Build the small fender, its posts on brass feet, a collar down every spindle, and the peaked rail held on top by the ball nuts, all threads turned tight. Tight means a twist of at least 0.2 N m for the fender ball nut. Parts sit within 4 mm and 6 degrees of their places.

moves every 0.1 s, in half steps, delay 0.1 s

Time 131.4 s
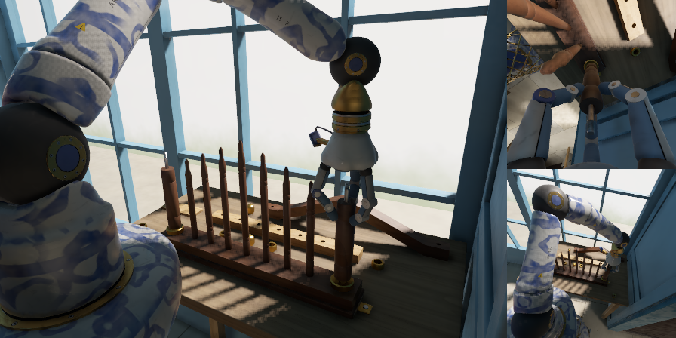C520 R537575385499600501600501497025t500480646i518510646m483510646e468469393

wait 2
R500500500t501518491i480487488m518487489
Rt500507498i492495497m507495497
Rt500499500i501500500m500501500
Rt500499500i501500500m499501500
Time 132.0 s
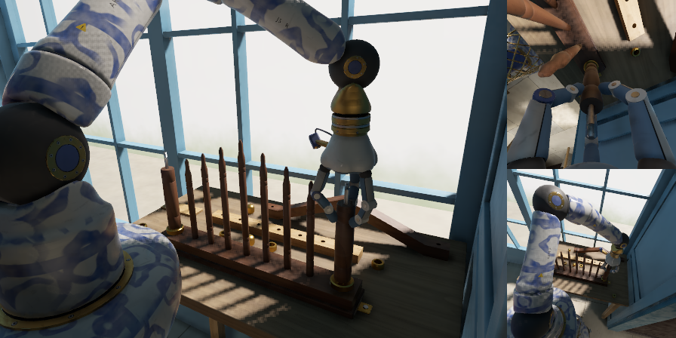C520 R537575385500600501600500497026t500479646i519510646m482510646e468469393

Rt500499499i501501499m499501499
Rt500498499i501501499m498500499
Rt500495500i504502500m495502500
Rt500493500i506504500m493504500
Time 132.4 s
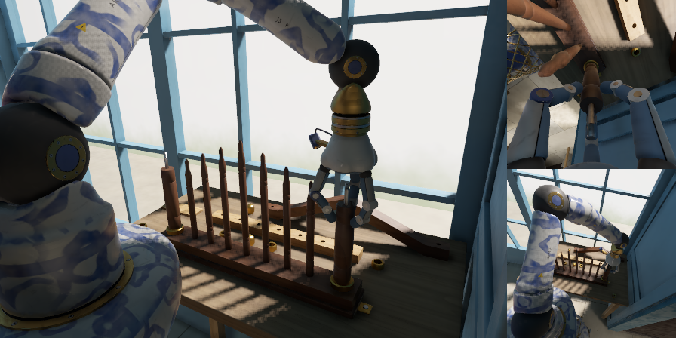C520 R537575385500600501600500497033t500475646i522512646m480512646e468469393

Rt500495501m494503501
hold
R500498500i501501501
R500482500
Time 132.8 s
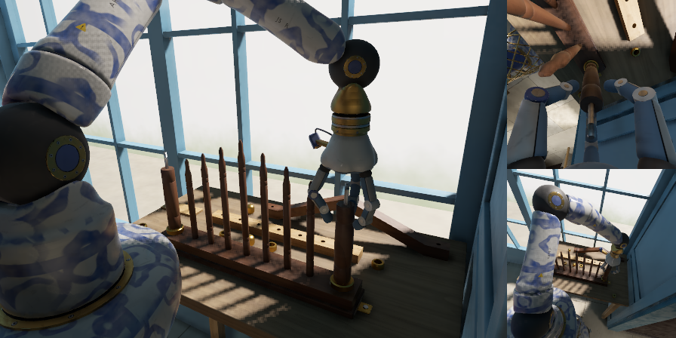C520 R537574385500600501600500497044t500470647i526515646m474515646e468469393

R500464500m500501500
R500454500
R502452499
R507466488
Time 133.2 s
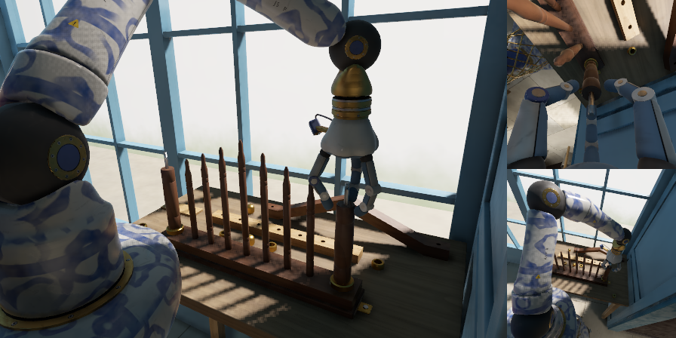C520 R537566385500600501600500497045t500470647i527515647m474515646e465465390

R511482474
R518502450
R524518430
R520546416502500499500e550514485
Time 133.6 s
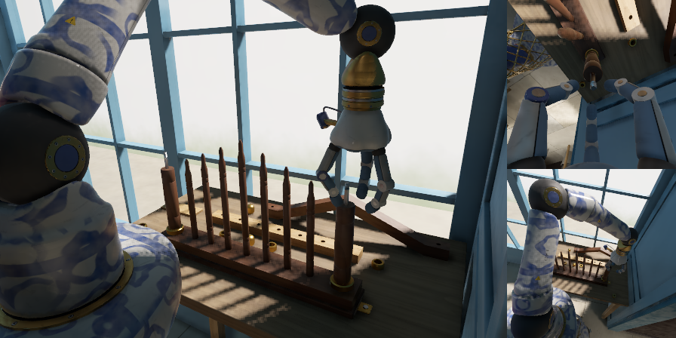C520 R541565375500600501600500497045t500470647i527515647m474515646e470465387

R511572414503500498500
R509594425
R511606436501500497500
R510612456501502497500e572552489
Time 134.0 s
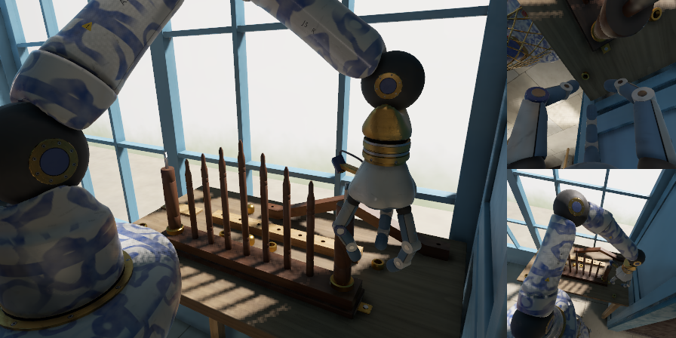C520 R543585358501600503600500497045t500470647i526515647m474515646e484471383

R507610474e565556494
R504596488501500497500e552552495
R502576496e538544497
R500552500
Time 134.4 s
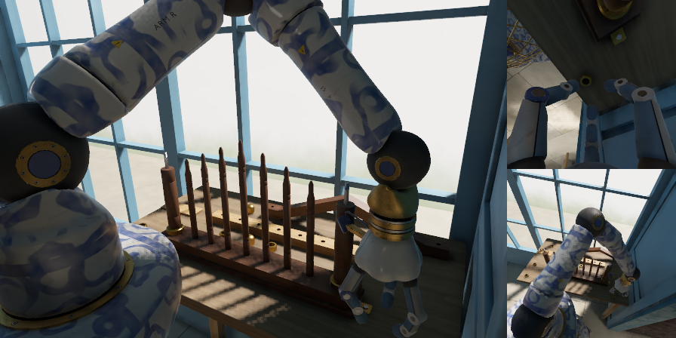C520 R544605355501600503600499496045t500470647i526515647m474515646e496483382

R500532500
R500516500
hold
hold
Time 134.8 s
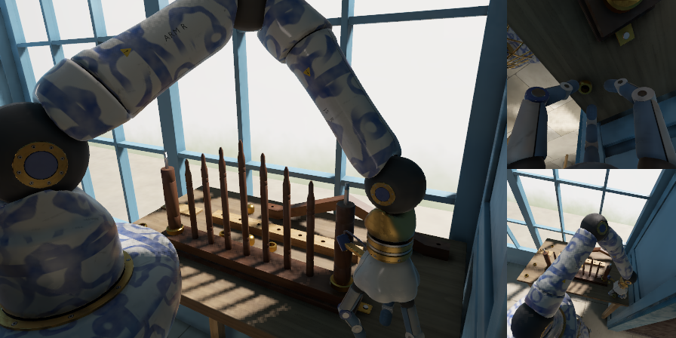C520 R544610355502600503600498496045t500470647i526515647m474515646e499485381

hold
hold
R498508501
R498518501
R500524500
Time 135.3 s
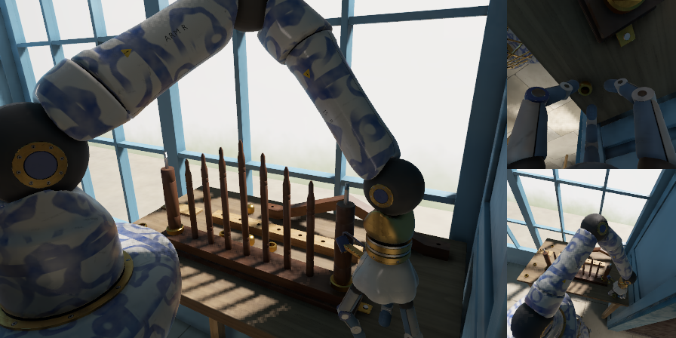C520 R544612355502600503600498496045t500470647i526515647m474515646e499486381

R500524500
R500520500
R500512500
R500506500
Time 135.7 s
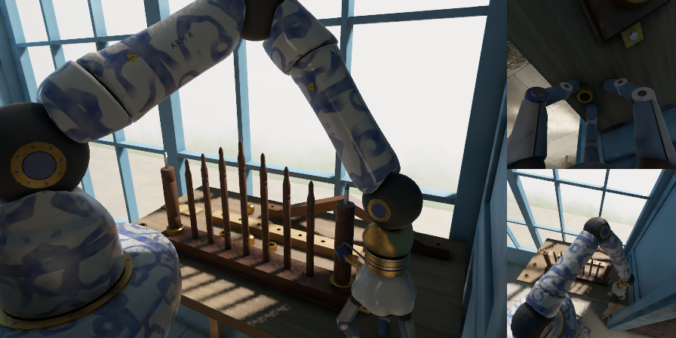C520 R544616355502600503600498496045t500470647i526515647m474515646e501489381

hold
hold
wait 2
Rt500507500i515509501m508495500
Ri519511502
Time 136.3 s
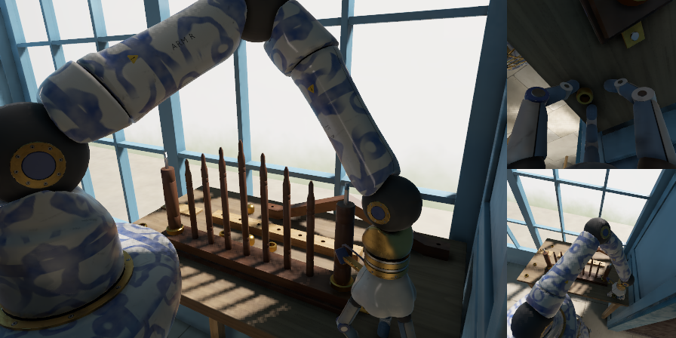C520 R544617355502600503600498496045t500472647i529517647m475515647e502489381

Ri518511501
Ri516510499
Rt500502500i512507498m503498500
Rt500503499m504497499
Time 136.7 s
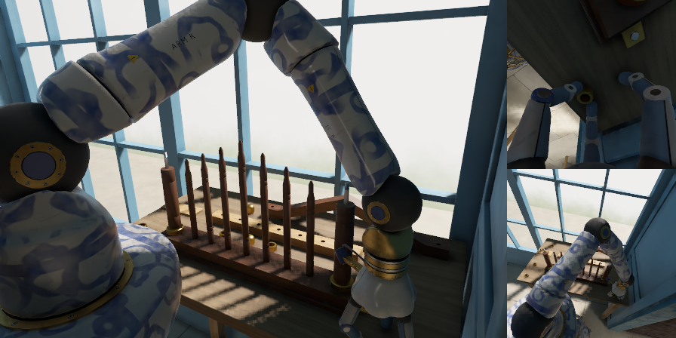C520 R544617355502600503600498496054t500476647i551530648m481512647e502489381

Rt500504499m504496499
Rt500505498m504495498
Rm503494498
Rt500505497m503493497
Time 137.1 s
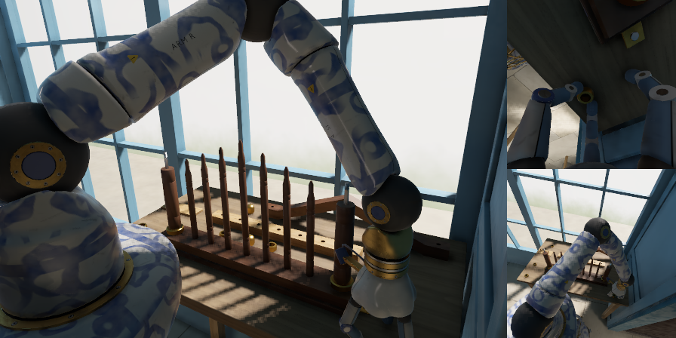C520 R544617355502600503600498496056t500477647i554532647m482511647e502489381

hold
hold
R500478500
R502452499
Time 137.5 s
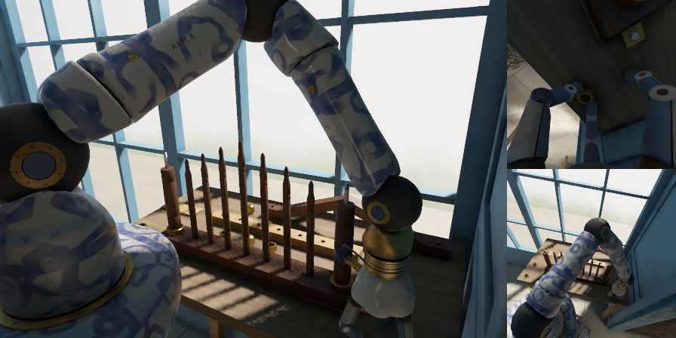C520 R544615355502600503600498496056t500477646i555532647m482511647e501488381

R502424496
R506402494500498500500e457448504
R505386497501496502500e449442502
R504378502501496502500e442440499
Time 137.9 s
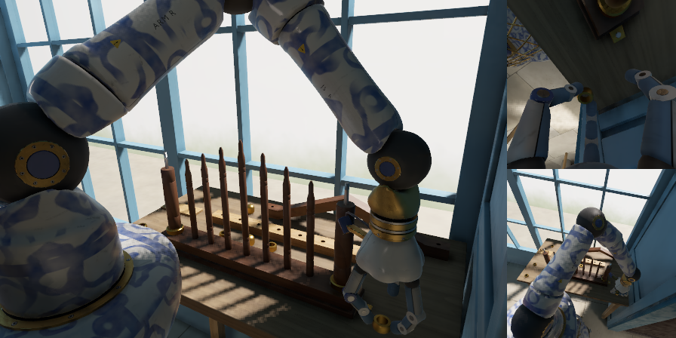C520 R545595354502600504600498498056t500477646i555532647m481511647e492477381

R500376512498496501500
R493378526498494501500
R483390547
R474404567500496500500
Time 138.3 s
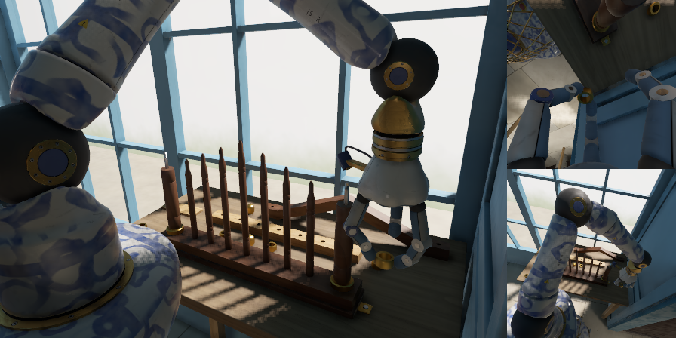C520 R544569360502600504600498501056t500477646i555532647m481511647e477464380

R463422586498494501500e420466513
R454438599499494503500e423476517
R450456606501496502500e429484515
R449470605501496502500
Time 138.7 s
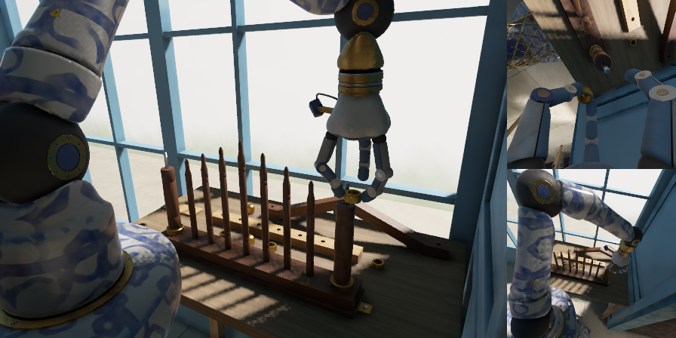C520 R534555380502600504600498505056t500477646i555532647m481511647e460458383

R452486588
R461496565
R474502541
R484506523
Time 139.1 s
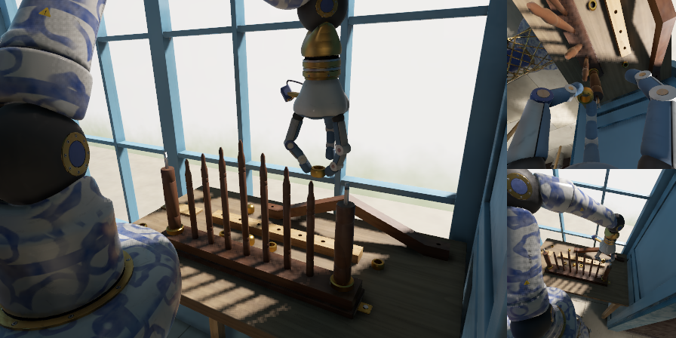C520 R526554395501600503600499506056t500477646i555532647m481511647e451457384

R492508510
hold
hold
hold
hold
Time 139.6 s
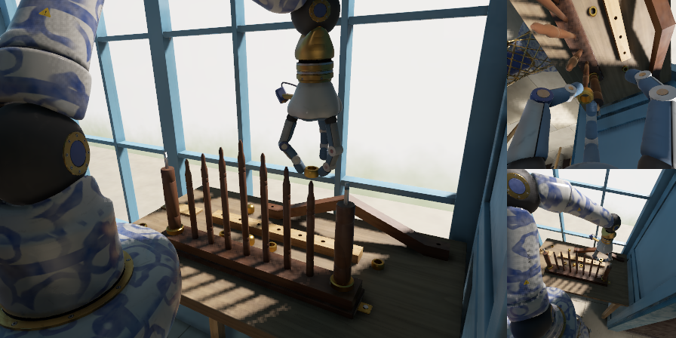C520 R524555396501600504600499506056t500477646i555532647m481511647e451457385

R500500500
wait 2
R500506500496500498500
R498512501493500497500
R498520501494500499500
R500526500492500503500
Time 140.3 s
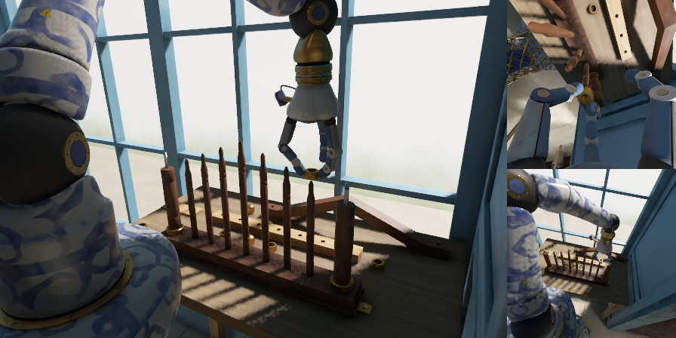C520 R524557396502600501600498506056t500477646i555532647m481511647e450458387

R504526502482500509500
R503524505468500516500
R502520506461500521500
R502514506458500523500e533580569
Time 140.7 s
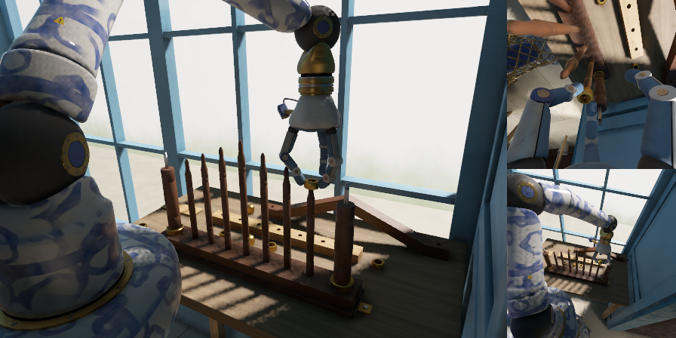C520 R524562396493598484600508506056t500477646i555532647m481511647e455469398

R503510505455500522500
R503510505455500522500
R502510503456500524500
R503512501458500523500
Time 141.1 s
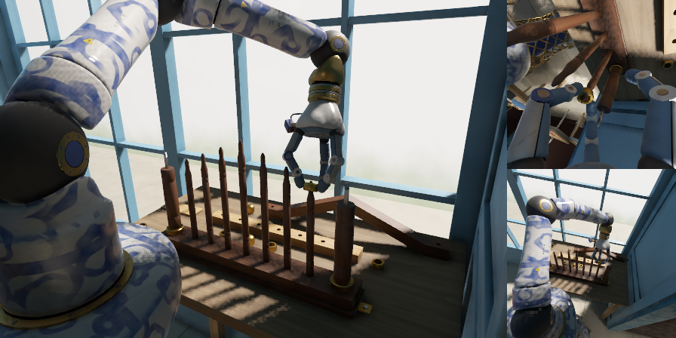C520 R524564396478585453597525500056t500477646i555532647m481511647e464487410

R501520502464500518500
R500530500473500513500
R499542498
R500554500497500502500
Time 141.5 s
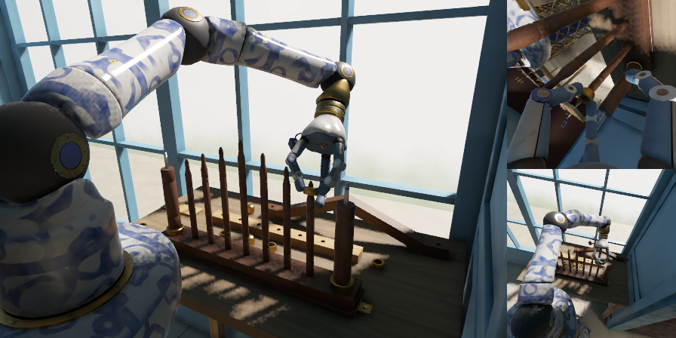C520 R524569396468568434593536493056t500477646i555532647m481511647e471501413

R500572500e511546510
R502590499e514556510
R501600502e514558507
R500600500e515560505
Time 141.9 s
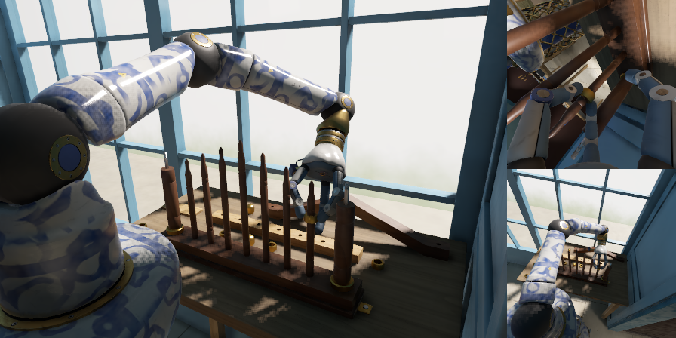C520 R524586396468567433593537492056t500477646i555532647m481511647e474513415

R500586500
R500566500
R500544500
R500530500
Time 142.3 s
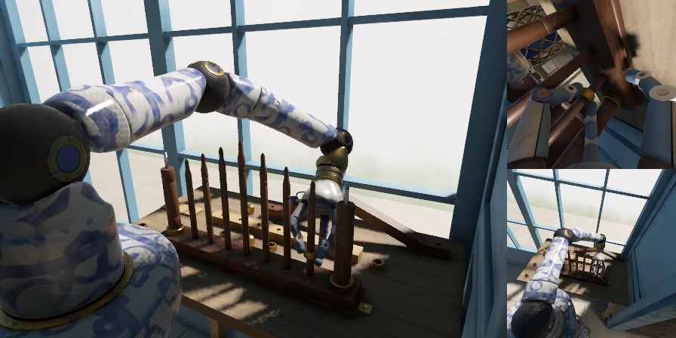C520 R524603396468567433593537492056t500477646i555532647m481511647e477522415

R500514500
hold
hold
hold
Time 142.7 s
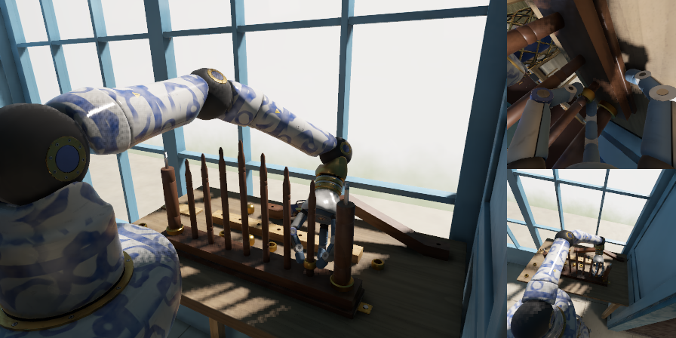C520 R524606396468568434593537492056t500477646i555532647m481511647e477523415

hold
hold
R502498499
hold
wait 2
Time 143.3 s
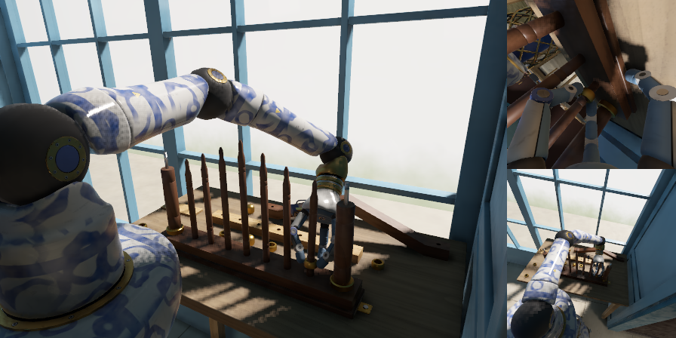C520 R524606396468568434593537492056t500477646i555532647m481511647e477523415

Rt500497502m501500500
Rt500495502m501500500
Rt500494502m500499500
Rt500497501
